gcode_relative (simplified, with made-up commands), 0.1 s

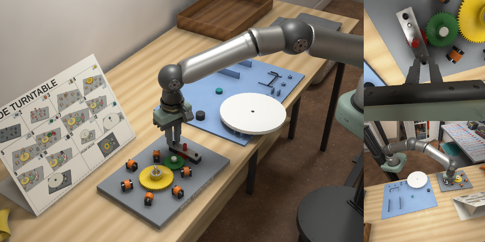R 723 -174 61, 0 0 -100, 99 12 0, 18. Base. Camera 1254 827 1003, -39 -69 -61, -87 50 -1

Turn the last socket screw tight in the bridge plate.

G91 G1 X-0.1 Y0.1 Z0.3 A0.0 B0.0 C12.9 S17.5
